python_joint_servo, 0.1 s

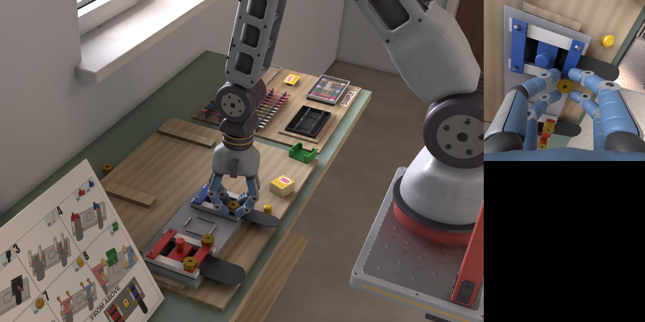R joints -2 39 133 1 8 162, 648 13 70, 1 0 -100, -95 -32 -1, 11, tips 19 -13 147, 18 14 147, -18 14 146, -18 -13 146. Torso joints 462. Camera 246 1003 899, 30 -77 -56, -91 -40 6
arm.servo_j([-0.032, 0.677, 2.321, 0.011, 0.138, 2.834])
arm.gripper.move(0.011)
arm.move_thumb(0.019, -0.013, 0.147)
arm.move_index(0.018, 0.014, 0.147)
arm.move_middle(-0.018, 0.014, 0.146)
arm.move_ring(-0.018, -0.013, 0.146)
torso.move(0.462)

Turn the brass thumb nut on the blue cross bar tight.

arm.servo_j([-0.031, 0.669, 2.322, 0.024, 0.147, 2.410])
arm.gripper.move(0.012)
arm.move_index(0.018, 0.015, 0.147)
arm.move_middle(-0.018, 0.014, 0.147)
arm.move_ring(-0.018, -0.014, 0.146)
